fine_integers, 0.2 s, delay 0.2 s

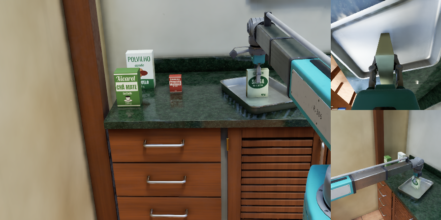R 132 -893 979, 1 -1 -100, 11 -99 1, 24. Camera 305 578 1491, 11 -91 -39, -99 -10 -6
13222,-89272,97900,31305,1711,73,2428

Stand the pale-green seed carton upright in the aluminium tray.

13225,-89273,97898,31305,1712,73,6769
